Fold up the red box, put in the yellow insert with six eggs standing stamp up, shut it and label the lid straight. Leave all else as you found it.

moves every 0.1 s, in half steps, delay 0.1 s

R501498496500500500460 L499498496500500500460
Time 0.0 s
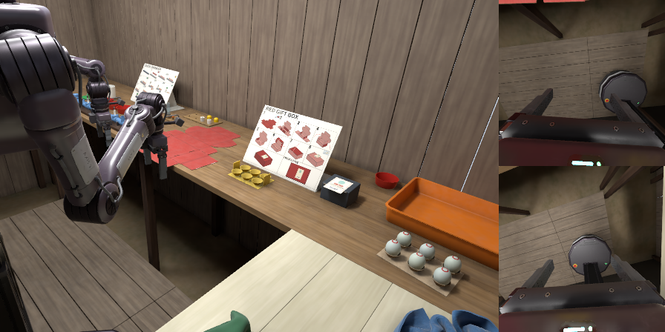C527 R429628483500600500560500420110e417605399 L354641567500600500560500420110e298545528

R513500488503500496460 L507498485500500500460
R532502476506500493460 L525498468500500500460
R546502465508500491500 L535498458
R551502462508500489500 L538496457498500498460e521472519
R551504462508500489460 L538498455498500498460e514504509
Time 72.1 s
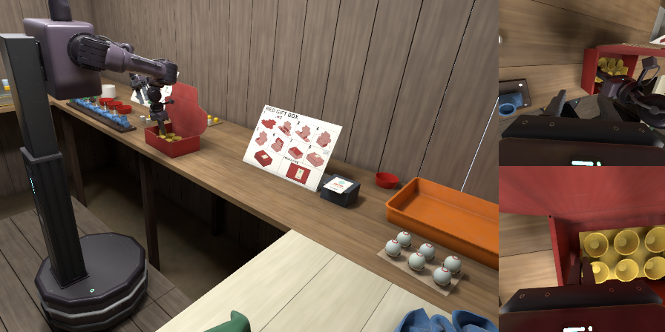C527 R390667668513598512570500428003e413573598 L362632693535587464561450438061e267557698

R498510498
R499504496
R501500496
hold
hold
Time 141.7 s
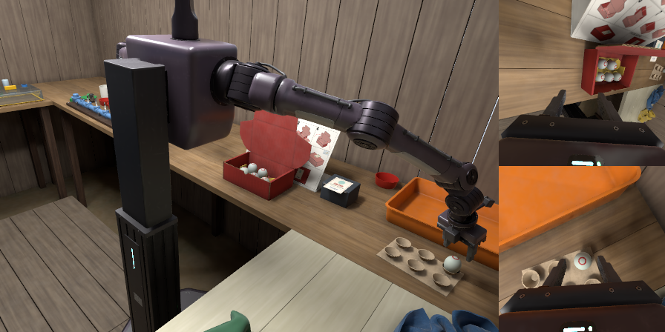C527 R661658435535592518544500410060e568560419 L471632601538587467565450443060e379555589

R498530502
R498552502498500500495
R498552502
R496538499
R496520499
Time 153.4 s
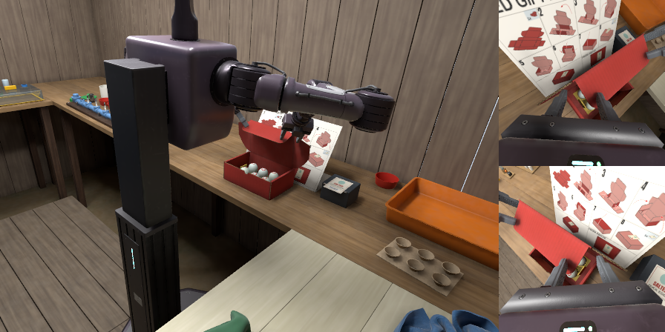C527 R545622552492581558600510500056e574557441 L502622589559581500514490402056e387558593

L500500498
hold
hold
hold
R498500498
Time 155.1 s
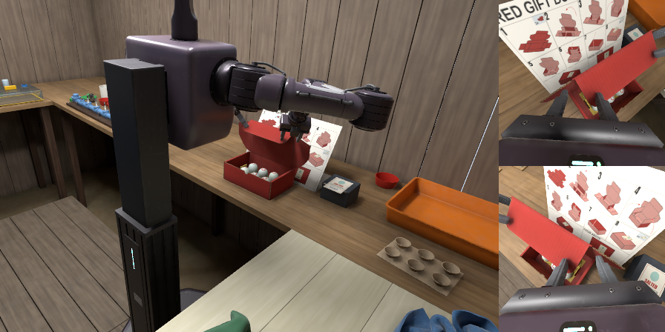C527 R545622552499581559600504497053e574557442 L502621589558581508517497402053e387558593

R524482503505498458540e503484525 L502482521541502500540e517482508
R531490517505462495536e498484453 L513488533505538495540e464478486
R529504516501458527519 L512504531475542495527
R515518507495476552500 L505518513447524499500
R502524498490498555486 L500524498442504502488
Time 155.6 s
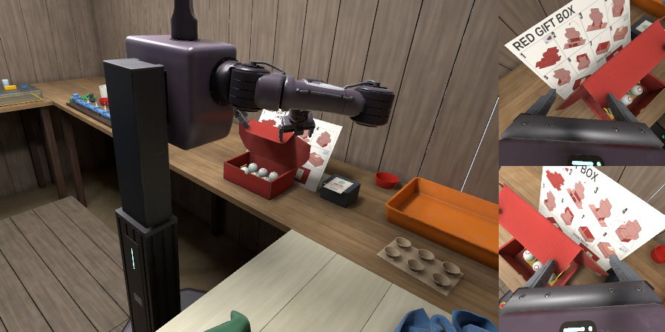C527 R551620554505578562599487509106e575555441 L503619595561578514506514401104e387555593

R494522491492514537500 L494520491460484504500
R487514485492528517474 L485512483483470505475
R484510480491538502500 L480506477496462507500
R482506480490538498486 L482506480500462510469
R485504485491534504500 L487504483494468509500
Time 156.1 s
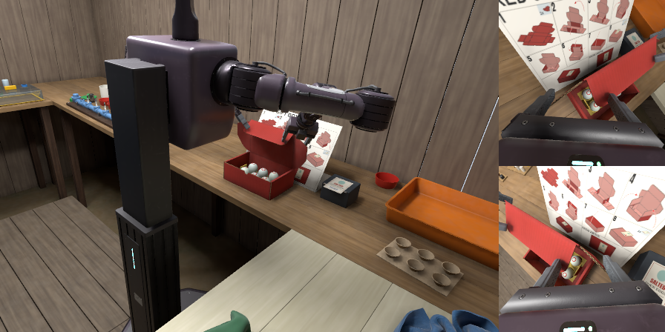C527 R550625551491582557598516492080e574557440 L501624593558581500523484404096e386556593

R488504491491532512486 L492504482486470509477
R481504492490534518500e503496527 L494504478480468508500
R475504491493530525480 L495504474475470503480
R471504494499522533500 L496504469468478497500
R469506493509508535482 L497506467466492489482
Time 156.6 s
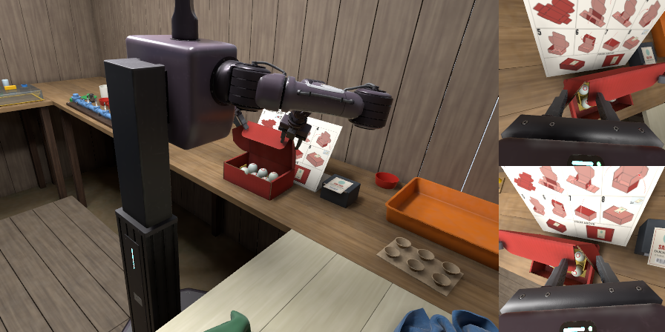C527 R545626549496586551588527461047e575557444 L499626588552585504551473419048e389557594

R469506493519490535500 L501508467468510477500
R473510490523478527497 L496510473477522473496
R476514487522474513500 L491514476491526476500
R475522481515474499500 L485522472503526484500
R472532476507476487500 L480534469515524495500
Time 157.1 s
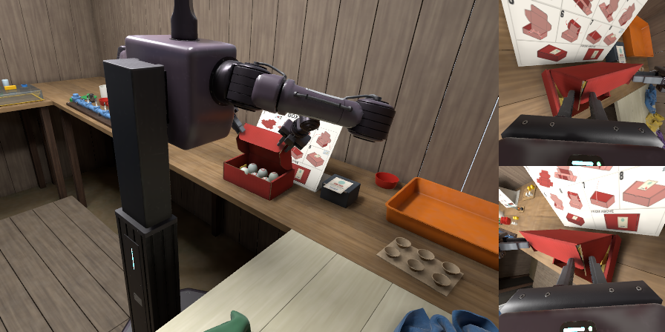C527 R538629546470574561581553475028e572561431 L497628580565573479537446424028e379559589

R471542473505478478500 L478544467523522499500
R470550475504480472500 L478550467526520501500
R472554478502482472503 L482554470528518502503
R474552480502484472500 L485554472529516500500
R477548485501488474500 L489550475528514502500e513514505
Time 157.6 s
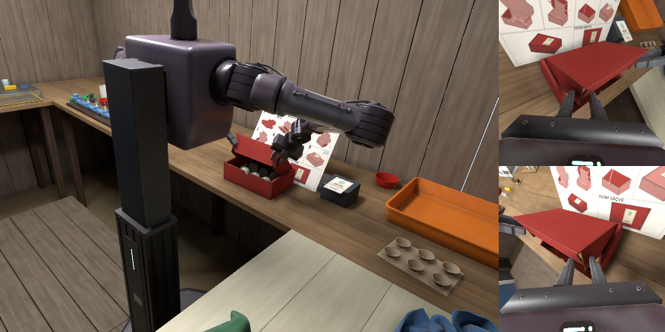C527 R532640538475577558593536492028e571564429 L491640573561577483521464409028e377561587

R480544490503490476500e502516519 L492546480526510501500e515512505
R485540493505490478500 L495540485523508499500
R489532496504492482500 L499534487516508499500
R488524498502492488500 L500526490513510499500
R490514500504490493500 L500516490509512498500
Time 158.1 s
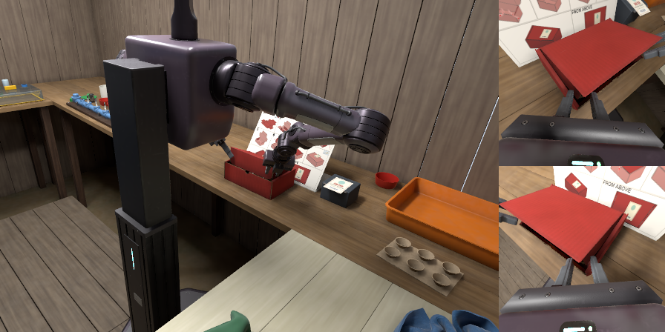C527 R529653535488581558599515500032e571568431 L488652570559581497515485402032e379564588

R490506498504486501511 L498506489501514496512
R489496494504482511500 L496498489491518496500
R489492494502482511500 L496494489487516495500
R492494498501490506500
L500498498
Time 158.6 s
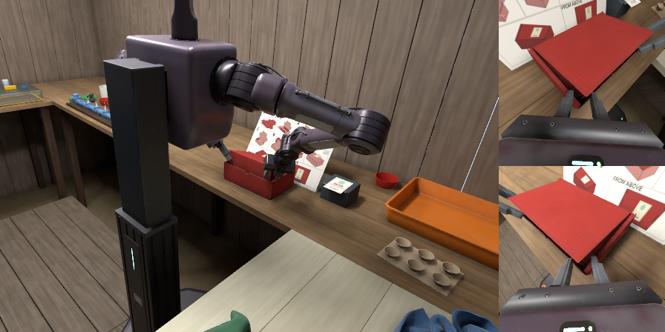C527 R528654533480579558598516512043e570568430 L486653568560579488503483401032e377564587

R498498500
hold
hold
hold
L489498504
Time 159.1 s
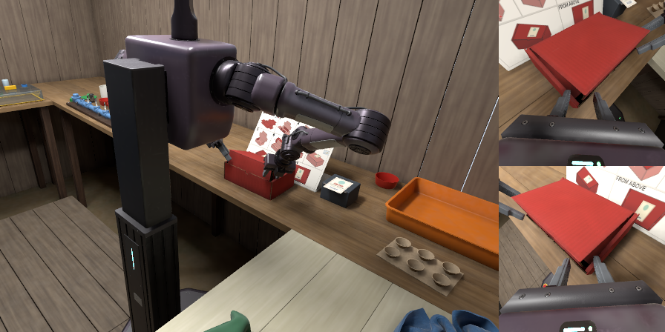C527 R528654533479579558598518512044e570567430 L486653568561579487502482402044e377564587

L480488508502502500500
L482448507502504502500
L493412503503510505460
L522426490512530513460
L552456476522550523460e610506558
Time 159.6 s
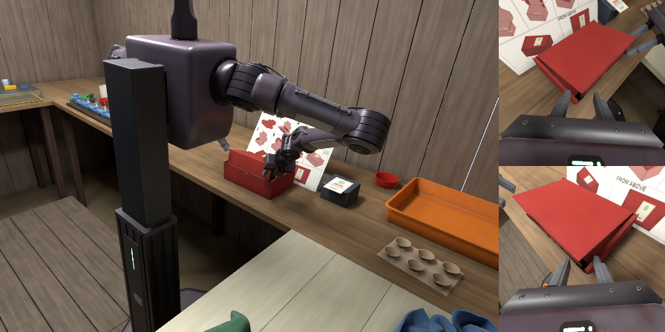C527 R527654533479579558598517512044e570567430 L484641569557581486496485401044e373559585

L569480472526558530500e659506568
L576494471526558530460e685500551
L576502467526558530473e692492528
R499498496 L569508465525556528500e686488502
R503498486 L544522475517538518500e625496489
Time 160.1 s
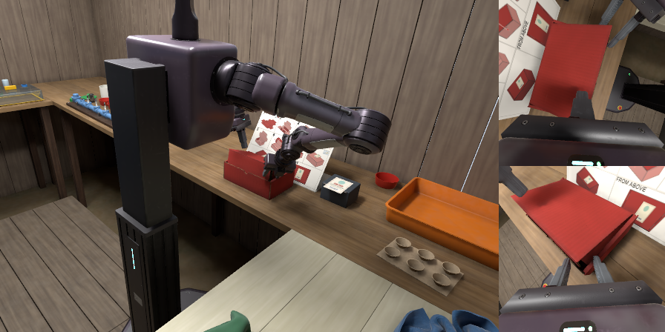C527 R528654534478579558598518513043e570567430 L504638562524596483446499416000e414559598

R512492474500500498500 L517536485509518508500
R527470450501496494500 L499534494
R543450433501492486487 L493524496
R557456434502484464500 L491526494
R567474445502476443500 L489536494
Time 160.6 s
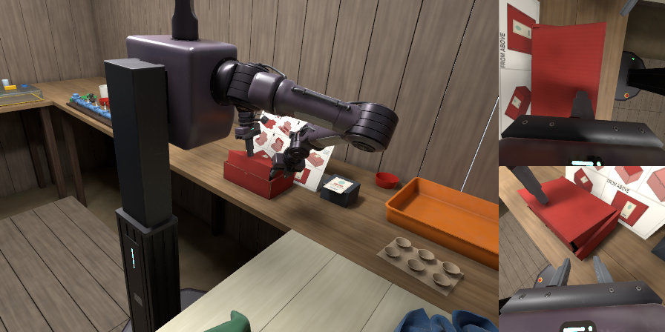C527 R536647521483580557598508517043e567560417 L508646558516598487435500424000e431560597

R575486454501472437500 L491534494
R578492459501472435500 L493528496
R578494461501472435500 L494526499
R578494461501472435500 L494526499
R578496461503472435500 L494524499
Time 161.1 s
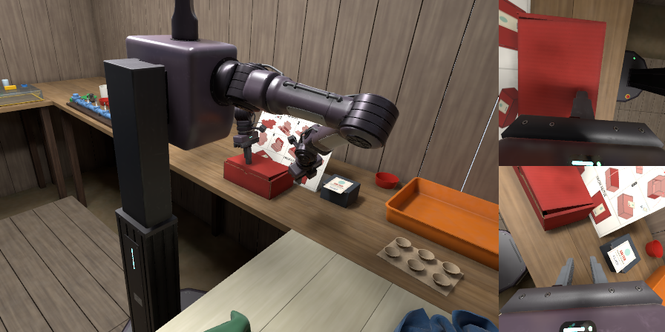C527 R558643509517579559578452541031e558552402 L507654557516598486435500424000e431565596

R579500465503472435500 L496520499
R578514488502476441500
R573530513500480451500 L498496502
R550536533500488471500 L497454516
R529532539 L499412535e485448513
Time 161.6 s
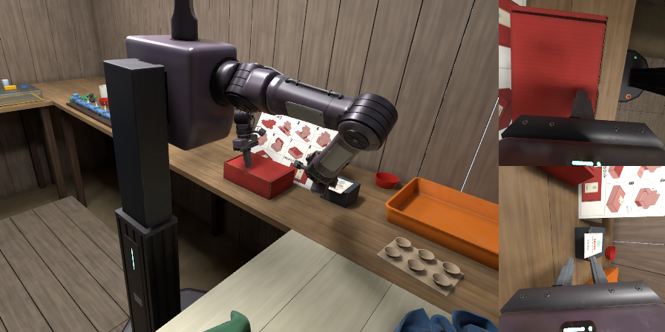C527 R579648506540562567533422553030e557553401 L506656558516598487435500424000e431567595

R509518524 L495406562
L493422582
L495442574
L497460553e495470503
L498480528e502476502
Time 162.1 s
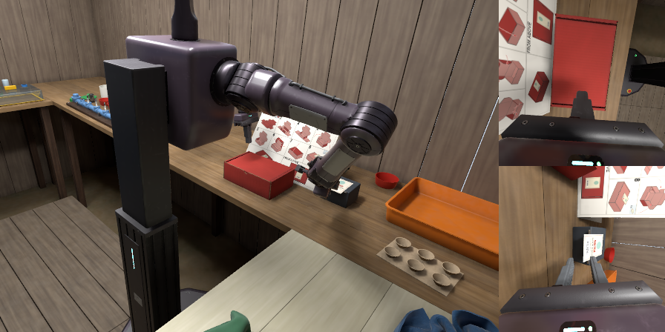C527 R582652510541562568531421553030e561558406 L506635575516598486435500424000e424555598

R500500500
L498498500
hold
hold
hold
R496498499 L496500501
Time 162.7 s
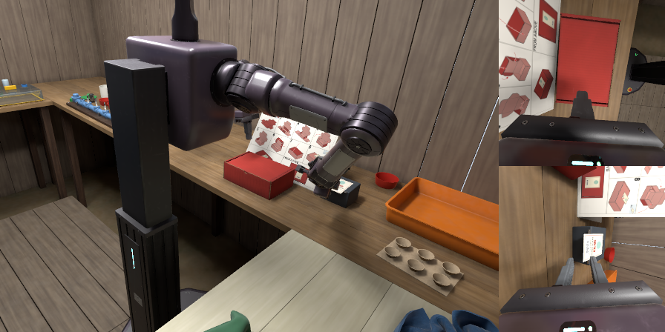C527 R582652510541562568531421553030e561558406 L506634577516598487435500424000e423551599

R494498499
R494496499 L496500501
L496500499
hold
hold
R507514516520502490500e519528535
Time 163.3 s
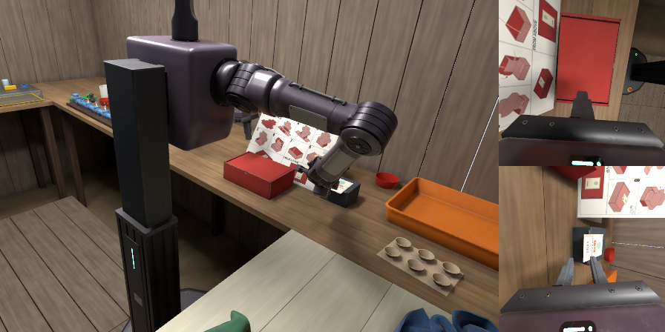C527 R581651510540562568531421553030e561558406 L506634578516598487435500424000e423552599

R518526530541502480500e531564568
R522528533548502477500
R518528532545504479500
R512516531530502486500
R510504529
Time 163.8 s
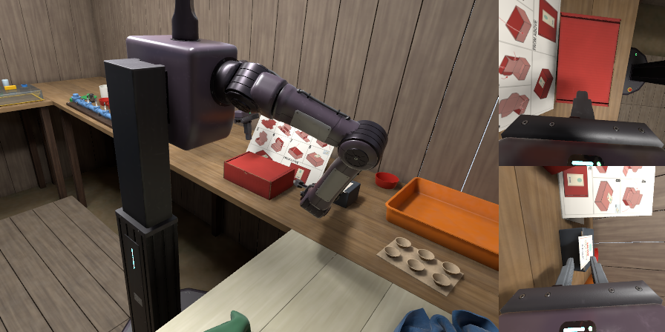C527 R586658517549530582519405524030e565575421 L506634578516598487435500424000e423551599

R513500527
R513502525
R509502516
R503500507500500498469
hold
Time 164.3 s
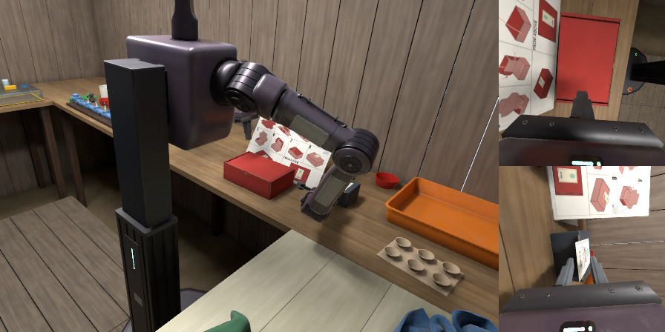C527 R590659524550525583517403519030e565579427 L506634578516598487435500424000e423551599

hold
hold
R498498500
hold
hold
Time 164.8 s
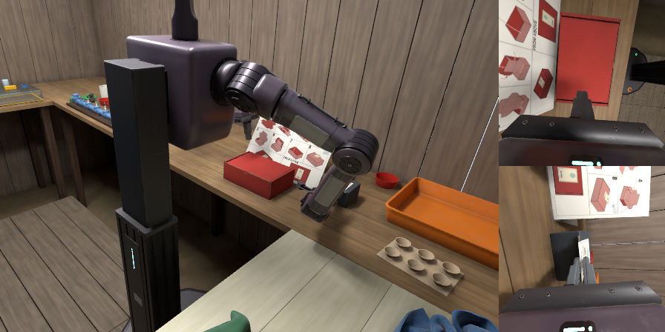C527 R590659524550525583517403519001e565580427 L506634578516598487435500424000e423551599

hold
hold
R498502500498500502500
hold
hold
R495494495
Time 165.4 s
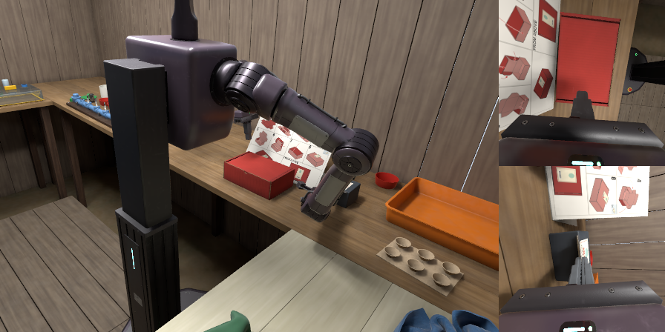C527 R590659524550525583517403519000e565580427 L506634578516598487435500424000e423551599

R491486492
R486478487
R482472480
R464470448
R442468425
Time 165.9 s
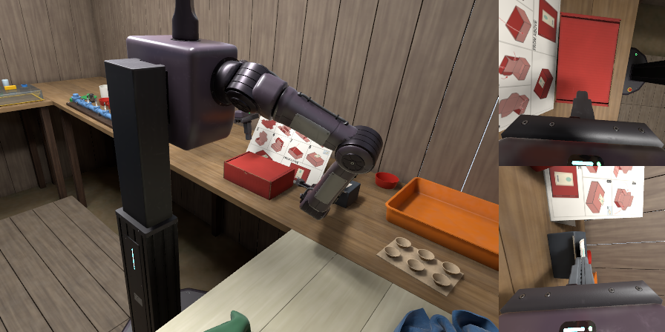C527 R588655522550525583517403519000e565576423 L506634578516598487435500424000e423551599

R419466446500500500500
R404468490498500502500e497500495
R400472536e505524526
R404476568498500502500e504548548
R404480578497500504500e497562554
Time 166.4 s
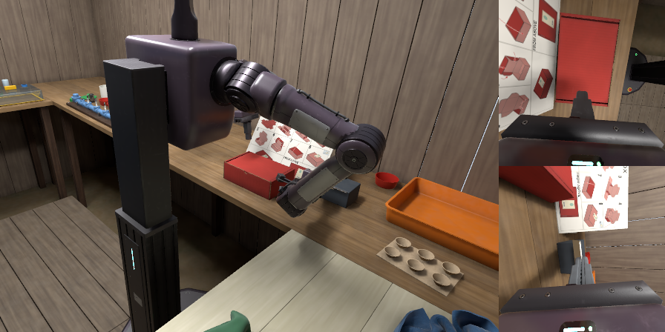C527 R566646514550527582518404521000e564574418 L506634577516598487435500424000e423551599

R404478578497500504500e487572552
R403478574497500504500e471582549
R403478574497500504500e450592543
R404484576498498502500e429598538
R408494579498498502500e407602536
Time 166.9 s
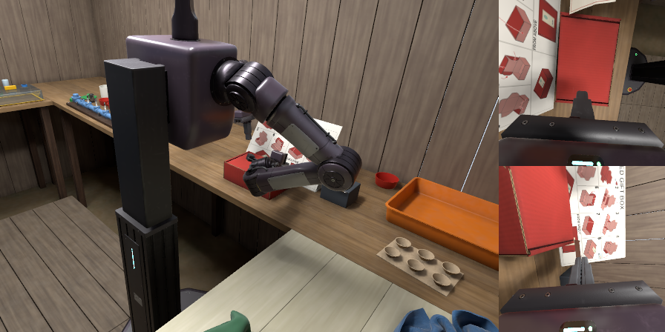C527 R540641536548532581522405524000e557595431 L506634578516598487435500424000e423551599

R409506581e387598540
R416516578500500500500e395576554
R432516563500500500500
R450514543
R468524514
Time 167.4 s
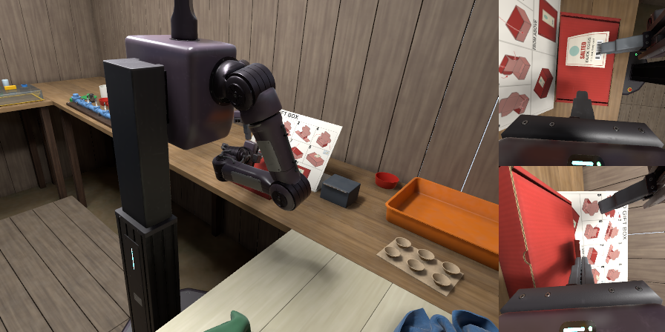C527 R517643557548533581522406526000e530618444 L505634578516598487435500424000e423551599

R482534490
R489534483
R493530486
R495516493
hold
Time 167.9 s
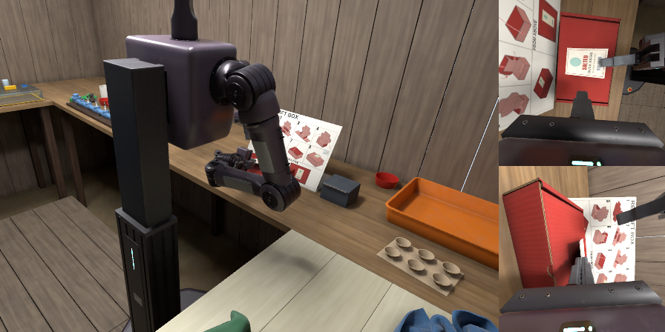C527 R511651557548533581522406526000e525620445 L505634578516598487435500424000e423551599

hold
hold
R500500498
hold
L516512493504500503500
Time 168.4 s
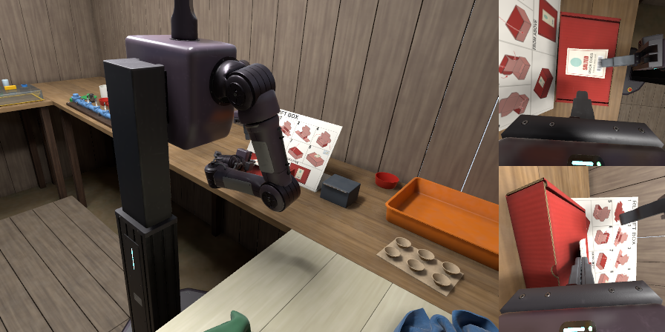C527 R511652557548534581522406526000e525620445 L505634578516598486435500424000e423551599

R498498498500502500500 L543534482510502510500e585500485
Re484506497 L562548476513502515500e619496470
R501498496500502500500 L570552476515500515500e621506458
R498498498e485506495 L560558478513500515500e608520451
Re490500498 L543566482510502510500
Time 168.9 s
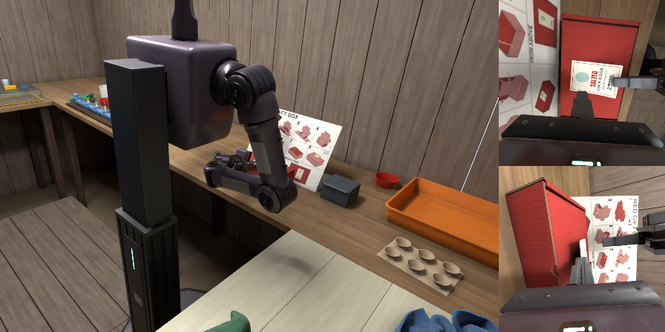C527 R511652557549534580523406526000e523621444 L520646574505600496434500425000e445552593

L523560488507502506500
L507538495
L500522500
L498514500
L496508499
